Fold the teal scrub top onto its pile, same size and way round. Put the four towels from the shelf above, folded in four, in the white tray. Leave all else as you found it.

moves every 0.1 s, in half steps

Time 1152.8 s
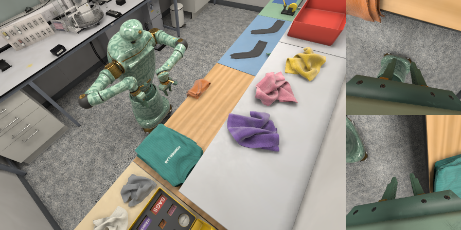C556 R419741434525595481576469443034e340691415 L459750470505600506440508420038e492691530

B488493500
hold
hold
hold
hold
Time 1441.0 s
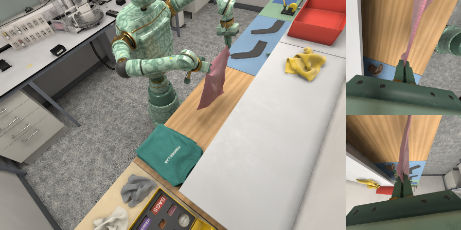C556 R526663425553572544422521559003e426630408 L561663472516598488422520559003e538608550

hold
hold
hold
hold
hold
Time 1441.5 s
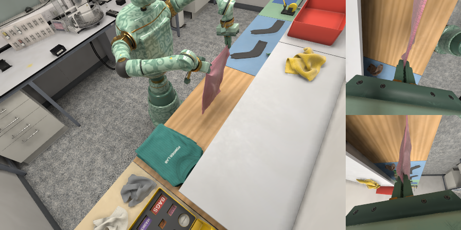C556 R526663425553572544422521559003e426630408 L561663472516598488422520559003e538608550

hold
hold
hold
hold
hold
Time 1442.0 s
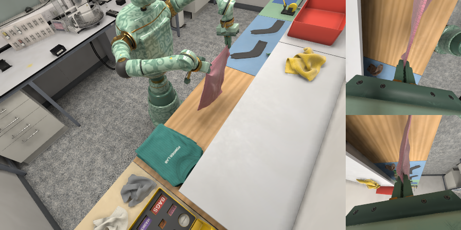C556 R526663426553572544422521559003e426630408 L561663472516598488422520558003e538608550

hold
hold
hold
hold
hold
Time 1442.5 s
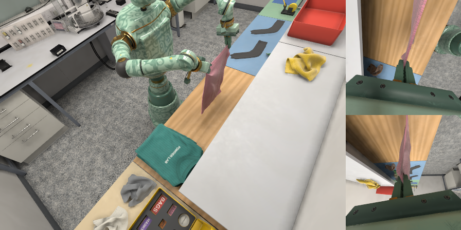C556 R526663426553572544422521559003e426630408 L561663472516598488422520558003e538608550

hold
hold
hold
hold
hold
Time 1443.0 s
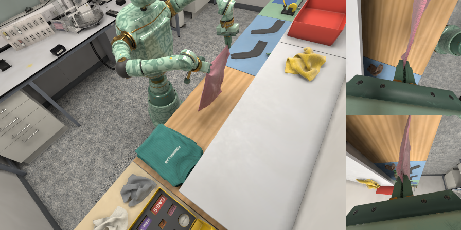C556 R526663426553572544422521559003e426630408 L561663472516598488422520558003e538608550

hold
hold
hold
hold
hold
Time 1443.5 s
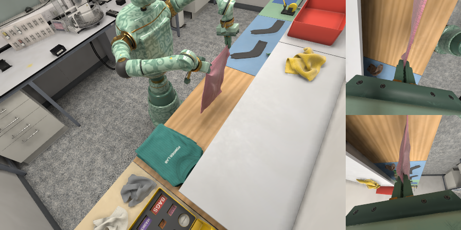C556 R526663426553572544422521559003e426630408 L561663472516598488422520558003e538608550

hold
hold
hold
hold
hold
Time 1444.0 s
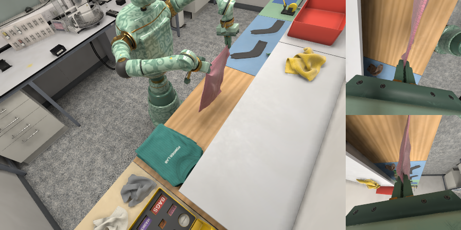C556 R526663426553572544422521559003e426630408 L561663472516598488422520558003e538608550

hold
hold
hold
hold
hold
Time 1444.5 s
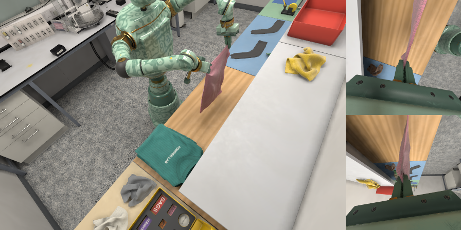C556 R526663426553572544422521559003e426630408 L561663472516598488422520558003e538608550

hold
hold
hold
hold
hold
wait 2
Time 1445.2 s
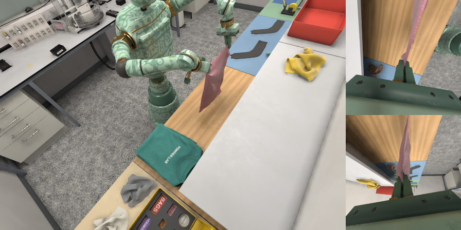C556 R526663426553572544422521559003e426630408 L561663472516598488422520558003e538608550

hold
hold
hold
hold
hold
hold
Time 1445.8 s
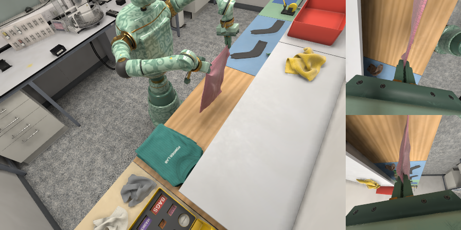C556 R526663426553572544422521559003e426630408 L561663472516598488422520558003e538608550

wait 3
L501498502
Re500502500 Le499504498
hold
Re502508499 Le497510500
R500494500e502512499 L498494501e497512500
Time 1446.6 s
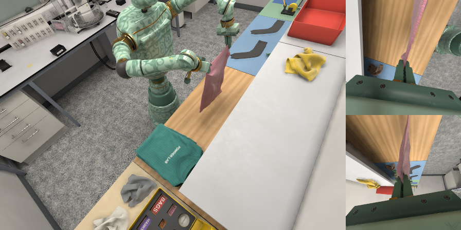C556 R526663426553572544422521559003e426630408 L561663472516598487422521558003e538609550

Re503518498 Le499518498
Re502516499 Le499516498
Re502518499 Le499520498
R497496500e503520498 Le498522497
Re503522498 Le498524497
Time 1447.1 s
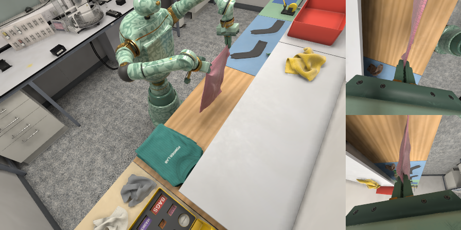C556 R526663425553572544422521559003e427636407 L561663472516598487422520559003e538615549

Re503524498 L501496502e498524497
Re506522498 Le496524495
Re506524498 Le496526495
Re506526498 Le498528494
Re506524498 Le498528494
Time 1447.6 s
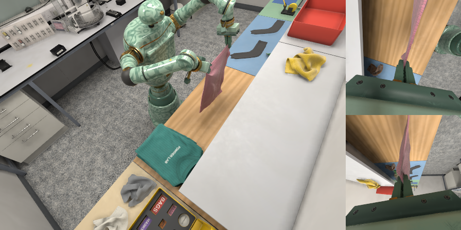C556 R526662425553572544422521559003e428642407 L561662472516598487422520559003e537622548

R498498501e507524500 L500500500e497526492
Re507522500 Le497524492
Re507520500 Le497522492
R497500500e507518500 Le498520494
Re506516498 Le498518494
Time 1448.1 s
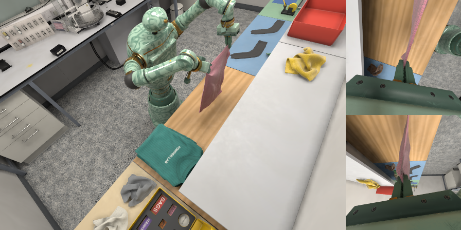C556 R526663426553572544422521559003e430648406 L561663472516598487422520559003e536628547

Re504512499 Le501516494
R500502500 L501502502
Re504506499 Le505512496
hold
hold
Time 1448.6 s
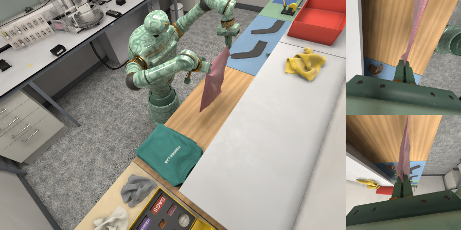C556 R526663426553572544422521559003e431650406 L561663472516598487422520559003e537631546

hold
hold
R497500500
hold
hold
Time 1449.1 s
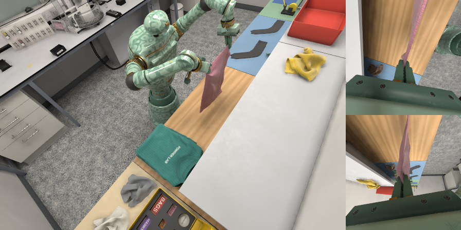C556 R526663426553572545422521559003e431650406 L561663472516598487422520559003e537631546

hold
hold
hold
hold
hold
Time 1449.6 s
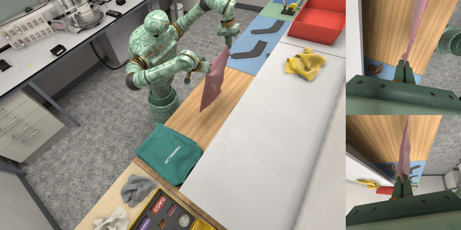C556 R526663425553572545422521559003e431650406 L561663472516598487422520559003e537631546

hold
R500500500
R505510496500500503500 L503502498503500500500
R510520493 L506506495
R513524490501500504500 L510510493502500503500e508518484
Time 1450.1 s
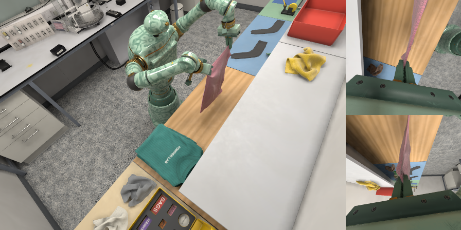C556 R528666424552573545421519559003e432651406 L562664471516598489421519559003e537632544

R511524492 L510512493502500503500
R510528493502500503500 L509516496502500503500
R505532494504500505500 L505522496505502504500
R496536501506502508500 L495532504505500506500
R487540510506502511500 L488540511507500510500e522522506
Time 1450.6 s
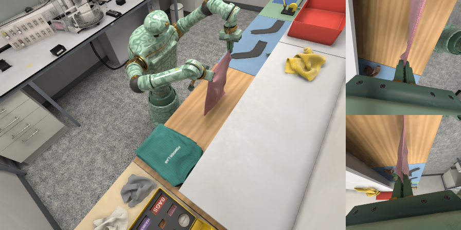C556 R529675423548574548421513560003e435655405 L563670470511599492421513559003e539636541

R474542519508500511500 L477542520508500511500e530528513
R466546525510500513500 L469546526510500513500e530528517
R460548527510500513500 L462548529508500511500e528522527
R457548529507500512500 L457548532508500511500
R454548532506500511500 L456548535507500510500
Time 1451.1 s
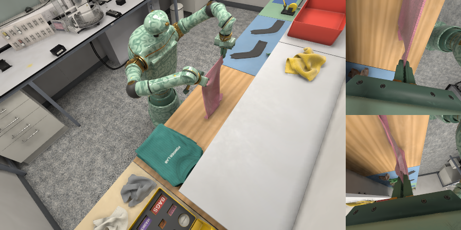C556 R521687430541575553420501560003e428660401 L554683477501600500420501560003e546642547

R456548531507500510500 L456548535507500510500
R456550531506500508500 L457550532507500510500
R457552529506498508500 L458550531506500508500
R457550529505498506500 L461550531505500506500
R458550531504500505500 L461550531504502505500
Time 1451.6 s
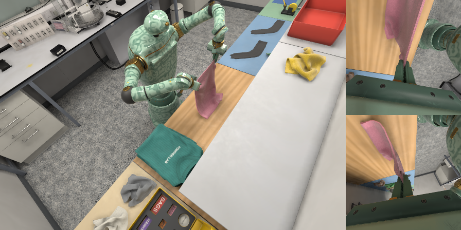C556 R510700438536574557420493560003e420667398 L544697485495600504420493560003e551646554

R460550530502500506500 L459550533504500505500
R459552528502500506500 L458552531504500505500
R459550528 L460552530
R459552528501500502500 L460550530502500503500
R459552528 L461550531
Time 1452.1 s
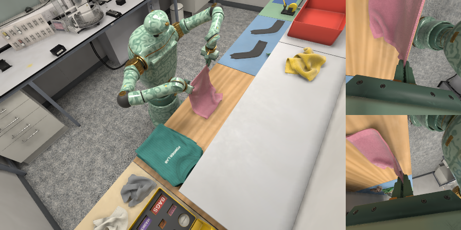C556 R500714445535574558421490560003e412673396 L534710492492599507420490560003e554651558

R463548527 L464548529
R476528518 L476532518
hold
hold
L500498503
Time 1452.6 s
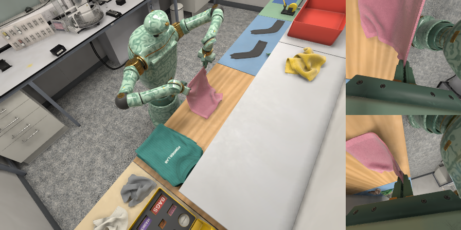C556 R496720448534574558421490560003e408676396 L530716495492599507420490560003e556654560

R498500501
hold
hold
hold
hold
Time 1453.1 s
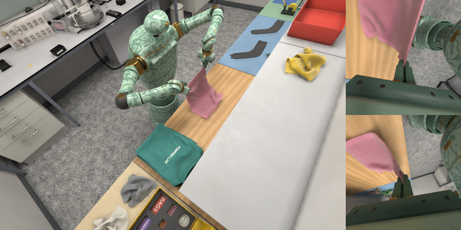C556 R496720448534574558421490560003e408676396 L530716495492599507420490560003e556654560

R500494497 L502494499
R512472489498500497500 L513472490498500497500
R524446482495500494500e512474503 L527448482495500494500
R530432477492500493500e518468504 L533436478494500492500
R532432476492500493500e519466506 L535434477493500490500
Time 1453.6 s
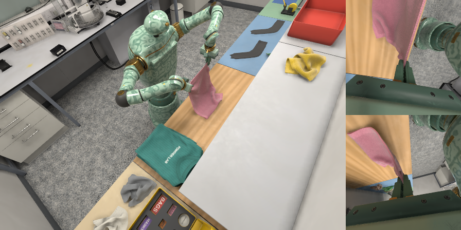C556 R501709444537575555420496560003e410672397 L535705491496600503420495560003e554650560

R534434475494500492500 L535436474493500490500
R534434475493500490500 L535436474494500492500
R534440472494500492500 L536440475494500492500
R538442471494500492500 L540442473496500491500
R538442471494500492500 L538444471496500491500
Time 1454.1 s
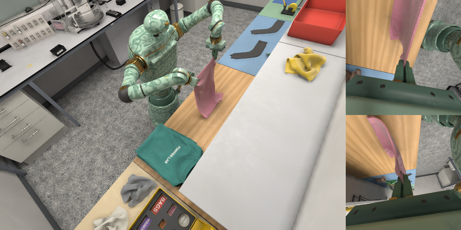C556 R511692437543574552420504560003e416665398 L545689484503600498420504560003e550643557

R537442473493500490500 L538442471493500490500
R537442473493500490500 L538442474493500490500
R537442473492502493500 L538444474493500490500
R537448473492502493500 L537448473493500490500
R535454474493500490500 L535454474493500490500
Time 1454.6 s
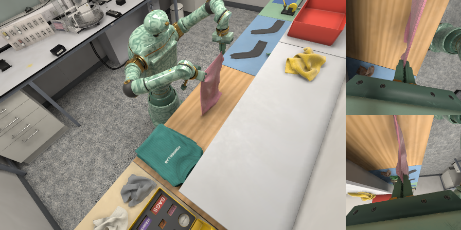C556 R520679430547574548421512560003e425658401 L554676477510599492421512560003e546639551

R532462476493500490500 L534462475494500489500
R529470476493502490500 L532470479494500489500
R528474477493502490500 L530474480493500490500
R529474478493500490500 L529476478493500490500
R529474478493500490500 L529474478493500490500
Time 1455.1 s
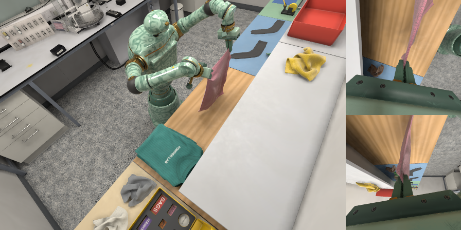C556 R528671424553573544422522559003e431655404 L562668471518598487422522559003e543639545

R530474477493500490500 L529474478493500490500
R529474478493500490500 L529474478493500490500
R526474481493502490500 L527476480493500490500
R515482486 L519484488
hold
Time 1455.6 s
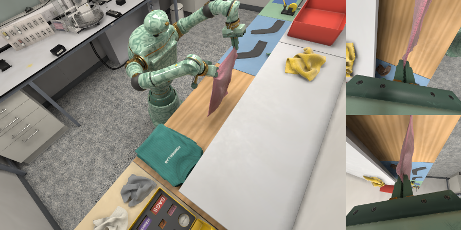C556 R535665419558571540424530558003e437653407 L570662465524595482424530558003e541639540

R500498500
hold
hold
hold
hold
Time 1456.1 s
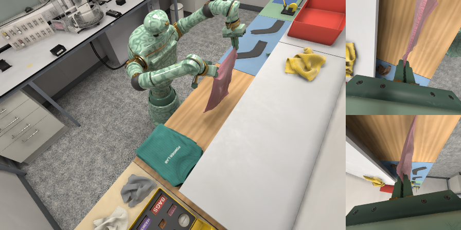C556 R535665419559571540424531558003e437653407 L570662465524595482424530558003e541639540

hold
hold
hold
L498498501
hold
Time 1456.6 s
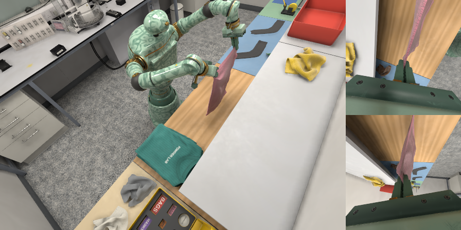C556 R535665419559571540424531558003e437653407 L570662465524595482424530558003e541639540

hold
hold
hold
hold
hold
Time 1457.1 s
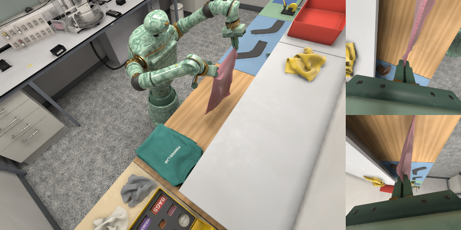C556 R535665419559571540424531558003e437653407 L570662465524595482424530558003e541639540

hold
hold
hold
hold
hold
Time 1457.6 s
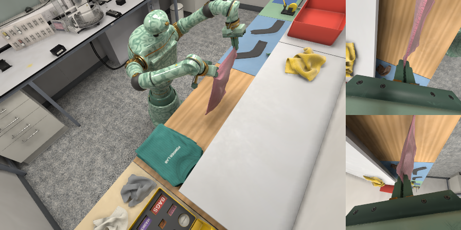C556 R535665419559571540424531558003e437653407 L570662465524595482424530558003e541639540

hold
hold
hold
hold
hold
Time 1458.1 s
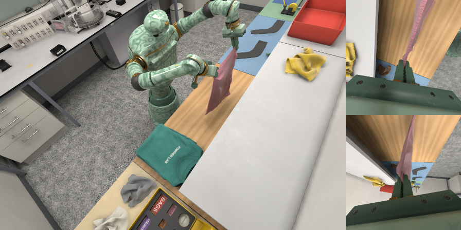C556 R535665419559571540424531558003e437653407 L570662465524595482424530558003e541639540

hold
hold
hold
hold
hold
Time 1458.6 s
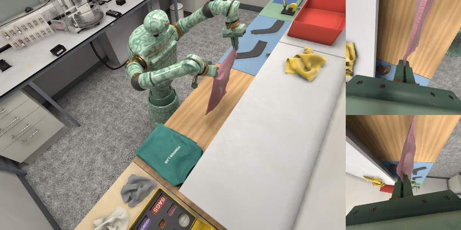C556 R535665419559571540424531558003e437653407 L570662465524595482424530558003e541639540

hold
hold
hold
hold
hold
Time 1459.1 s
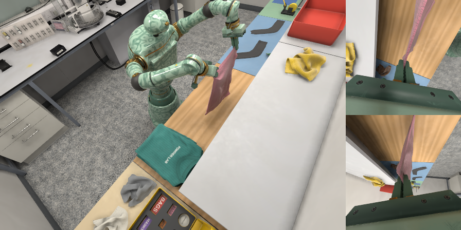C556 R535665419559571540424531558003e437653407 L570662465524595482424530558003e541639540

hold
hold
hold
hold
hold
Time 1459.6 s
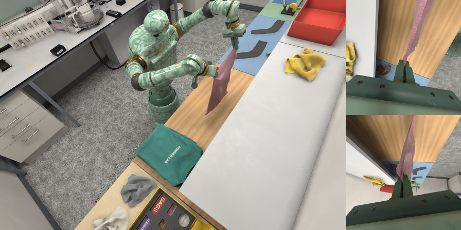C556 R535665419559571540424531558003e437653407 L570662465524595482424530558003e541639540

hold
hold
hold
hold
hold
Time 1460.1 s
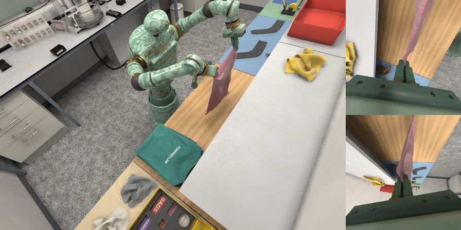C556 R535665419559571540424531558003e437653407 L570662465524595482424530558003e541639540

hold
hold
hold
hold
hold
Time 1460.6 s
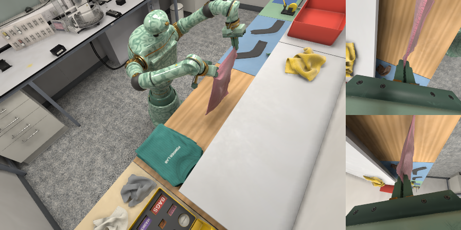C556 R535665419559571540424531558003e437653407 L570662465524595482424530558003e541639540

hold
hold
hold
hold
R478522514503500508500 L478522517498502511500
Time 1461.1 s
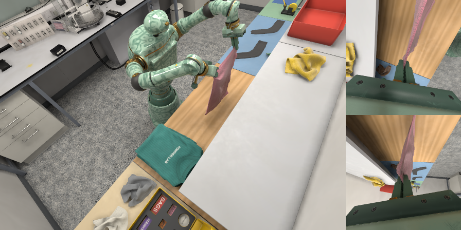C556 R535665419558571540424530558003e437653407 L569662465524595482424530558003e541639540

R457544529509500516500 L457544532497504522500
R444548542512500516500 L443546545499504526500e531508562
R439540545512498516500e452512483 L440538547504502522500
R435536546512498516500 L436532548509500518500
R435534546510498517500 L436532548510500517500
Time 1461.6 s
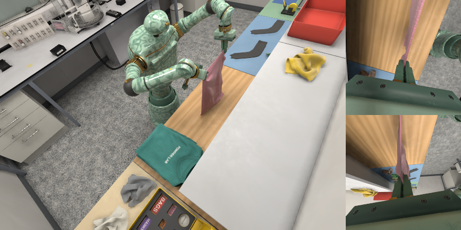C556 R521677430548574547421514560003e426657402 L554674476505599484421514559003e547641553

R439538543508500514500 L440538547511500514500
R444546539508500511500 L447544542508500511500
R447552537508500511500 L450550537508500511500
R451552534508498511500 L452552536507500510500
R455554533506498511500 L455552536507500510500
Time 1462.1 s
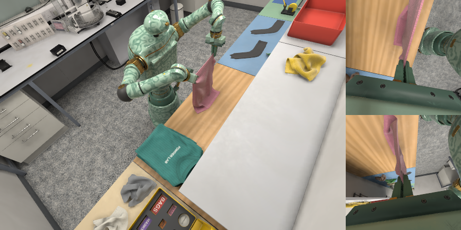C556 R508689440542574553420502560003e416663399 L541686486496599490420503560003e551643562

R457554532504500509500 L458552534506502508500
R460554530506500508500 L460554530506502508500
R460554527505500506500 L463554527506500508500
R462556526503500508500 L463554527505500506500
R464556525503500508500 L466554528505500506500
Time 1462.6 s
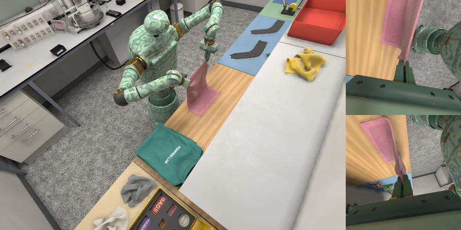C556 R498704447537575555420495560003e409669397 L532701494490599495420495560003e554649566

R468554524505500506500 L469552526505500506500
R473554520505498506500 L473552520505500506500
R475554516e489514498 L474554519504500505500e510520507
R476550515502500506500 L478550517502500503500
R483530510 L484530512
